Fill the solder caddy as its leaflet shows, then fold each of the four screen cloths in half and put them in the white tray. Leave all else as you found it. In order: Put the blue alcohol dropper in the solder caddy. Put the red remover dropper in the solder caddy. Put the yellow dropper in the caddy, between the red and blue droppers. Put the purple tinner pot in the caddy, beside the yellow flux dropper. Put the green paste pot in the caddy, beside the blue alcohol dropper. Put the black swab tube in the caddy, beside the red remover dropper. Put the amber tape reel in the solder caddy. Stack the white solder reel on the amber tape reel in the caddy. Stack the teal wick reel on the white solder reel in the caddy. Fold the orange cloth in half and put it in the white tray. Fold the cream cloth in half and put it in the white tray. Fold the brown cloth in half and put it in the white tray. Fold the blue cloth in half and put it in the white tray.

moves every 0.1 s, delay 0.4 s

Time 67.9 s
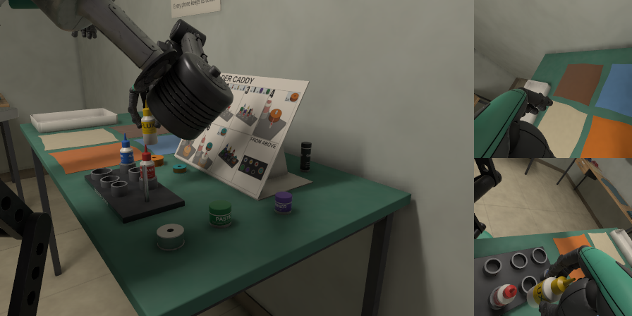C518 R444548453500600500402500520027t515525624i524567626m506566625r490543556l478542551e483520373 L385492520500600501497501400096t515512623i521394624m504394625r487393622l472396602e339493443

R498517499
R499511500
hold
R500501500
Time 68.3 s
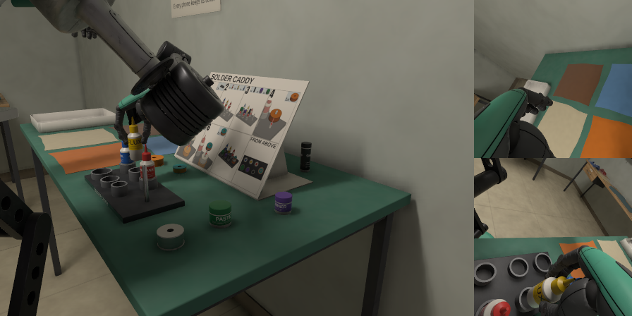C518 R438559454499600500401499516027t515525624i524567626m506566625r490543556l478542551e480523374 L385492520500600501497501400096t515512623i521394624m504394625r487393622l472396602e339493443

hold
hold
R500500500
R500501501499500500500
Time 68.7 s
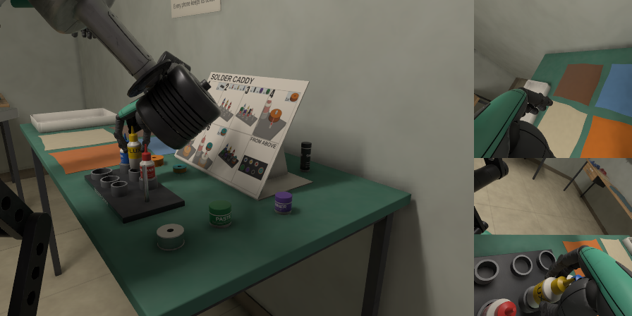C518 R437563454499600500401499516027t515525624i524567626m506566625r490543556l478542551e479524373 L385492520500600501497501400096t515512623i521394624m504394625r487393622l472396602e339493443

R499502503498499501500
R499502504497499501500
R500502503497500501500
R500501501
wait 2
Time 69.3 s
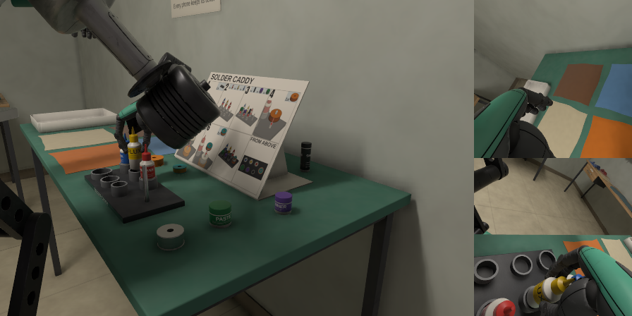C518 R437563455498600498401498516027t515525624i524567626m506566625r490543556l478542551e479524375 L385492520500600501497501400096t515512623i521394624m504394625r487393622l472396602e339493443

R500501500
R500503500
R499504500
R499504500
R500504500
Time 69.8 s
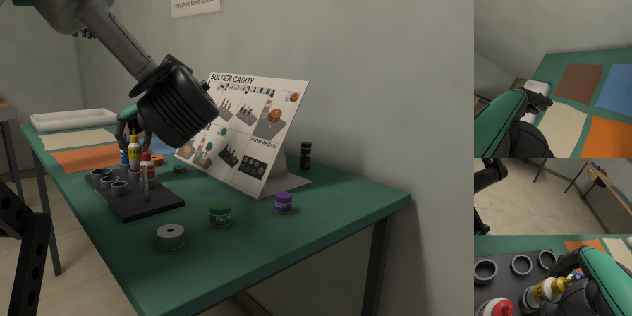C518 R437564455497600496401498516027t515525624i524567626m506566625r490543556l478542551e478524376 L385492520500600501497501400096t515512623i521394624m504394625r487393622l472396602e339493443

R500505500
R500505500
R500506500
R500506500
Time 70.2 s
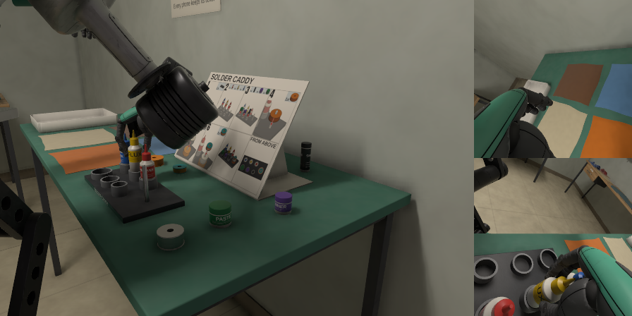C518 R437566455498600496401498516027t515525624i524567626m506566625r490543556l478542551e478524376 L385492520500600501497501400096t515512623i521394624m504394625r487393622l472396602e339493443

R500506500
R500506499
R500506499
R500504500
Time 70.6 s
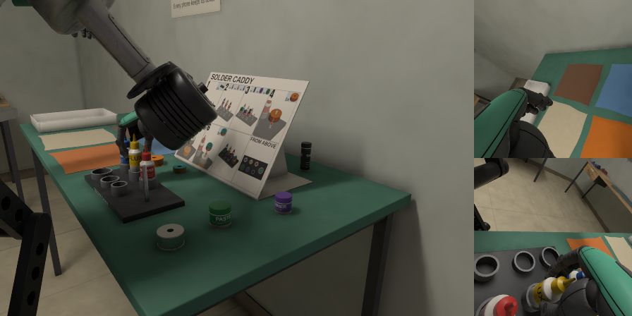C518 R437569455497600496401498516027t515525624i524567626m506566625r490543556l478542551e478525376 L385492520500600501497501400096t515512623i521394624m504394625r487393622l472396602e339493443

hold
hold
Rt501511498i499493498m500496499
Rt500504499i500498499m500499499
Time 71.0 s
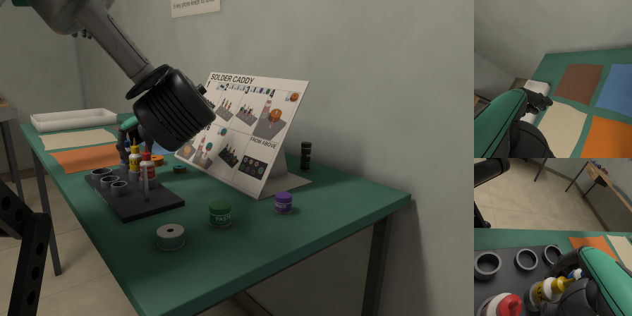C518 R437571455497600496401498516027t515525624i524567626m506566625r490543556l478542551e477525375 L385492520500600501497501400096t515512623i521394624m504394625r487393622l472396602e339493443

Rt500499500i500501500m500501500
Rt500499500i500501500m500501500
Rt500498500i500502500m500502500
Rt500498500i500502500m500503500
Rt500494500i500507500m500506500r500499501l500499501
Rt500491500i500510500m500510500r500499502
Rt500493500i500508500r500498506l500498505
Rr500499504l500499504
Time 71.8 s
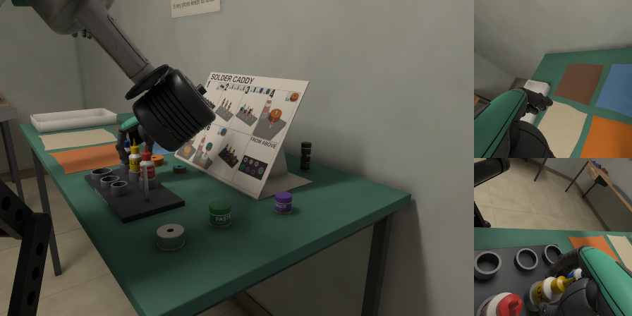C518 R437571455498600496401498516032t515523624i524570626m506569625r490543556l478542551e477525375 L385492520500600501497501400096t515512623i521394624m504394625r487393622l472396602e339493443

Rl501498504
Rr500498503l501499503
R500499500r500498503
R500497500r500499503e498502500
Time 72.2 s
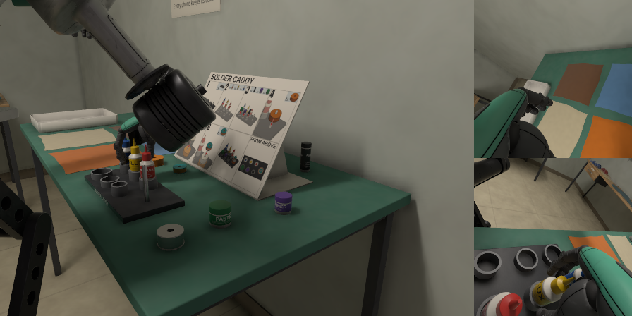C518 R437571455498600496401498516049t515515624i524579626m506579625r490541561l478540555e477525375 L385492520500600501497501400096t515512623i521394624m504394625r487393622l472396602e339493443

R500493500l500500502
R500487499r500501501
R500480499r500501501
R500472500r500501501
R501466500
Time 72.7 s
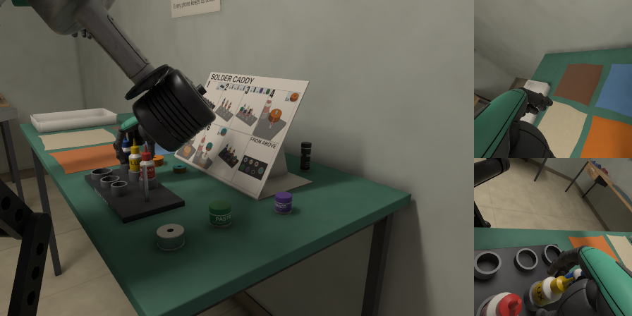C518 R437571455498600496401498516050t515514624i524579626m506579625r490539564l479539558e477525375 L385492520500600501497501400096t515512623i521394624m504394625r487393622l472396602e339493443

R504464499r500500501
R509465496499501499500t500497500i500503500m500503500
R519475491500503499500t500496500i500504500m500504500
R530486486501505499500e507493478
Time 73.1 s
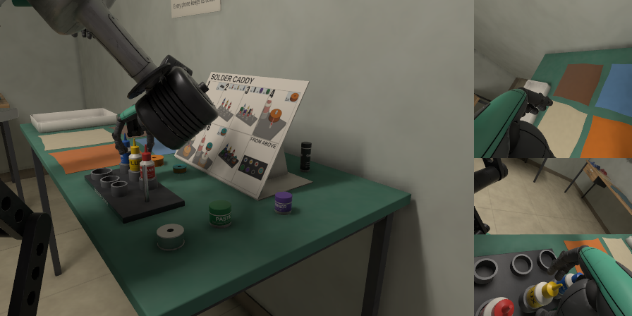C518 R437560455498600497401498516050t515514624i524579626m506579625r490540565l478539559e479523377 L385492520500600501497501400096t515512623i521394624m504394625r487393622l472396602e339493443

R535494482501506499500e504495472
R536496481501507499500
R536497482500506499500
R536498482500506499500
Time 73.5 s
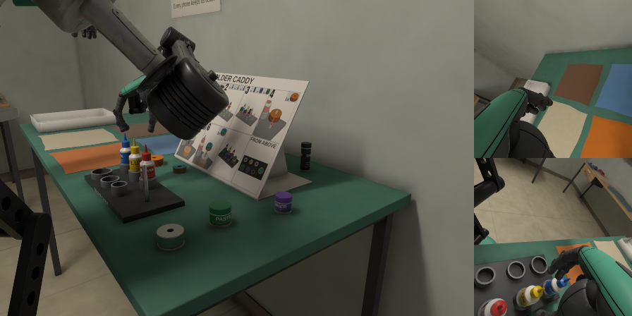C518 R443548453499600497402499519056t515511624i524582626m506582625r490540566l479539560e483520373 L385492520500600501497501400096t515512623i521394624m504394625r487393622l472396602e339493443

R537499482500506499500
R536499482500506499500
R536500482500506499500
R536501482500506499500
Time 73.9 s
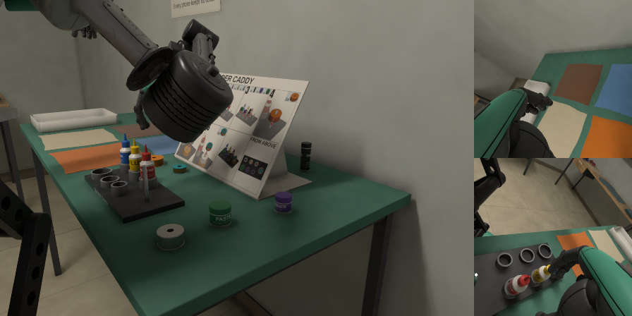C518 R459546445499600499404500528058t515510624i524583626m506583625r490540566l479539560e483518361 L385492520500600501497501400096t515512623i521394624m504394625r487393622l472396602e339493443

R536502481500505500500
R536503480499505500500
R535504480499504499500e503489485
R535504480499504499500e505486484
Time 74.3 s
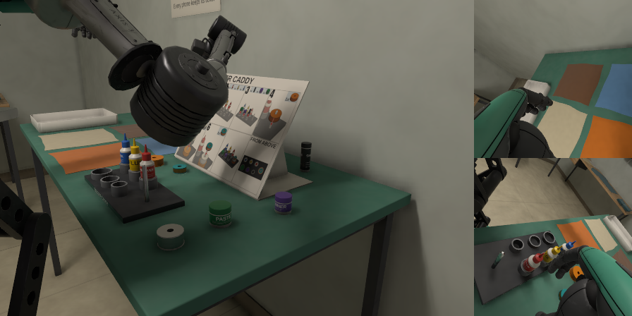C518 R472545438500600500407500536058t515510624i524583626m506583625r490540566l479539560e482517354 L385492520500600501497501400096t515512623i521394624m504394625r487393622l472396602e339493443

R535505480500504500500e503491488
R534506480500504500500
R534507480499504499500
R534508481499504499500
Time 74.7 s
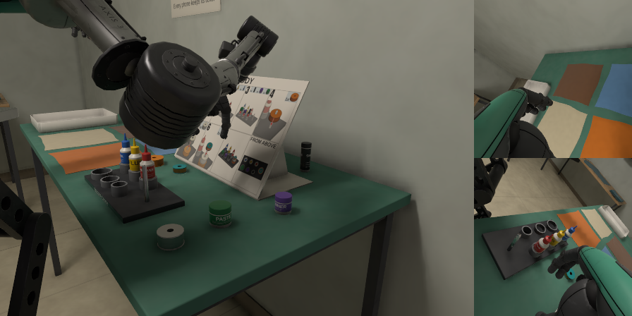C518 R489546428500600500410500543058t515510624i524583626m506583625r490540566l479539560e482514346 L385492520500600501497501400096t515512623i521394624m504394625r487393622l472396602e339493443

R534510482499504500500
R534511483500504500500
R534515488500504499500
R532520494500505499500
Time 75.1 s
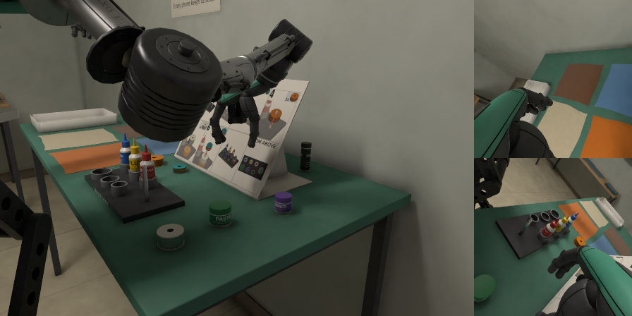C518 R502549420500600500412500548058t515510624i524583626m506583625r490540566l479539560e482513344 L385492520500600501497501400096t515512623i521394624m504394625r487393622l472396602e339493443

R525526500500504499500
R517529504499503499500
R510527505499502499500
R506521504
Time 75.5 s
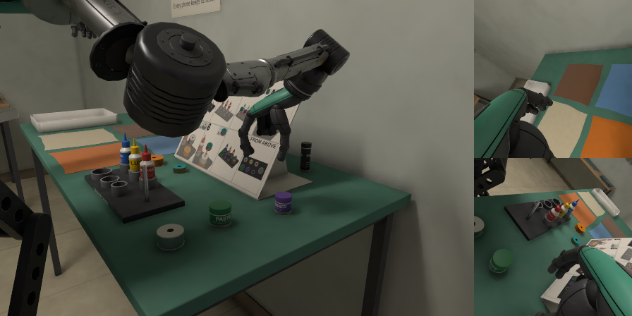C518 R519555413500600500416500554058t515510624i524583626m506583625r490540566l479539560e484511346 L385492520500600501497501400096t515512623i521394624m504394625r487393622l472396602e339493443

R503514503
R502509502
hold
hold
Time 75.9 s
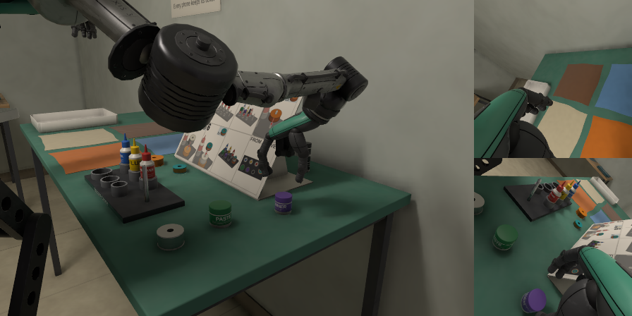C518 R526567414500600499418500558058t515510624i524583626m506583625r490540566l479539560e486512351 L385492520500600501497501400096t515512623i521394624m504394625r487393622l472396602e339493443

hold
R500500500500501500500
Rt500504500i500497500m500498500
R500501500t500503500i500499500m500499500
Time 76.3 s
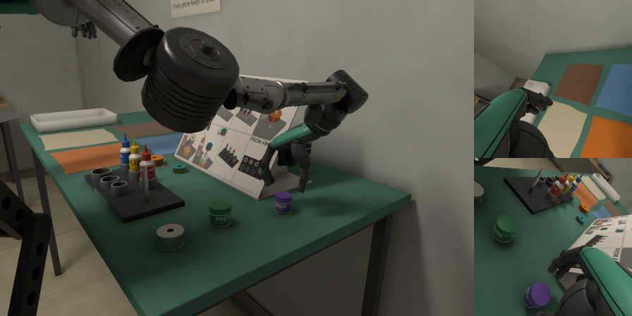C518 R527570415501600499418501558058t515510624i524583626m506583625r490540566l479539560e486512352 L385492520500600501497501400096t515512623i521394624m504394625r487393622l472396602e339493443

R499504500t500508500i499497500m500497500r500500499l500501499
R499508500t500501500i500499500m500500501r499500500l501500500
R499511500501500500500t500505500i500497500m500497500r500500499
R500513500t500499500m500498500r500500501l500500501
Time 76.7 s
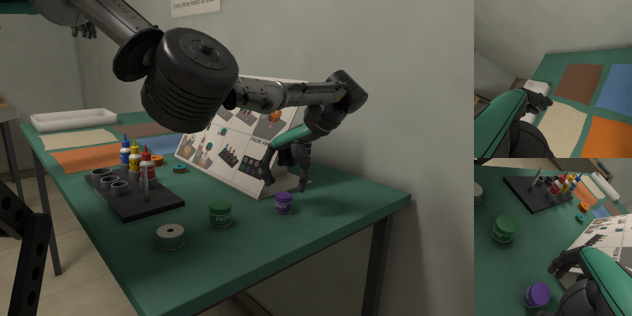C518 R527570415501600499419501558055t515512624i524582626m506582625r490540566l479539560e486512352 L385492520500600501497501400096t515512623i521394624m504394625r487393622l472396602e339493443

R500512500t500504500r500501500l500501500
R500509501500500501500t500498500l500501500
R500506500
Rl500499500
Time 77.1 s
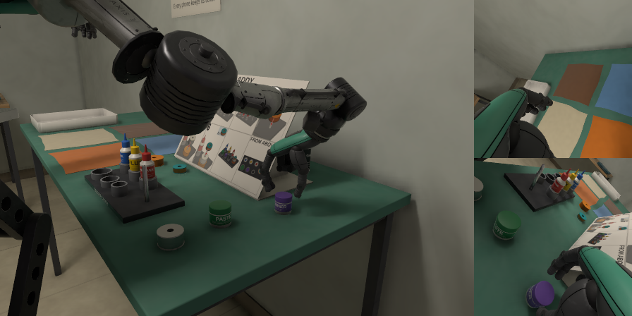C518 R526574415500600500419500558048t515517624i524580626m506580625r490540566l479539559e485513352 L385492520500600501497501400096t515512623i521394624m504394625r487393622l472396602e339493443

Rr500499500
Rt500503500i500497500m500497500
Rt500505500i500495500m500495500
Ri500494500m500495500
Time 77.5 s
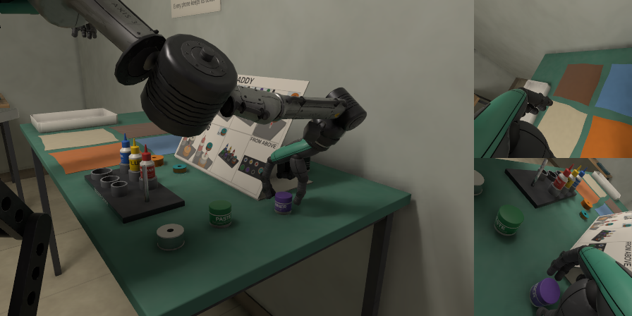C518 R526578415499600500419499558048t515516624i524579626m506579625r490541566l479540559e485514354 L385492520500600501497501400096t515512623i521394624m504394625r487393622l472396602e339493443

Rt500504500i500494500m500495500
Rt500504500i500494500m500495500
Rt500504500i500494500m500495500
Rt500504500i500494500m500495500
Rt500499500i500499500m500495500
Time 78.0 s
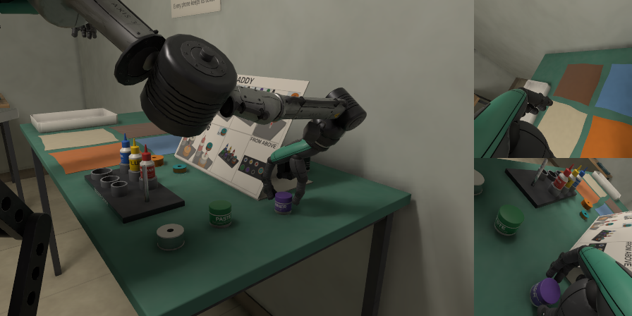C518 R526578415500600500419500558039t515520624i524573626m506574625r490540566l478539559e485514354 L385492520500600501497501400096t515512623i521394624m504394625r487393622l472396602e339493443

Rm500495500
Rt500507499i499495499m500499499
Rt501514497i499492498m500498498r500501498l501501498
R500500500t501512498i499494499m500499499r500500497
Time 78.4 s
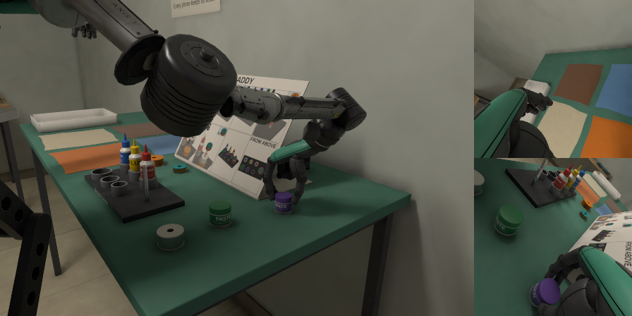C518 R526578415500600500419500558032t515521625i524569626m506568626r490540566l478539559e485514354 L385492520500600501497501400096t515512623i521394624m504394625r487393622l472396602e339493443

Rt501511498i499494499m500497499r500500497l501501497
Rt501511498i499493498m500496499r500500497
Rr500500497l501500498
Rt502512498r500500497l500500498
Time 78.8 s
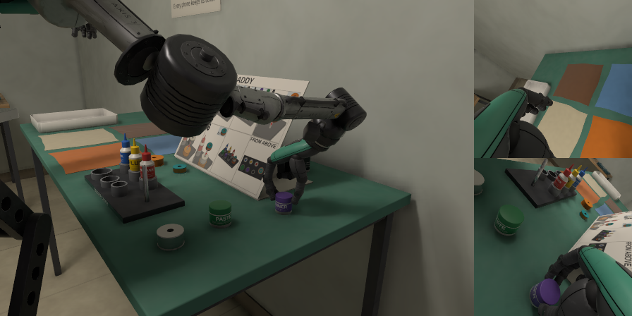C518 R526578415500600500419500558030t515522624i524568626m506568625r490540565l479539558e485514354 L385492520500600501497501400096t515512623i521394624m504394625r487393622l472396602e339493443

Rr500500497l500500498
Rl500500498
R500497500r500501497l500501498
R500493499l500501498
R500486499
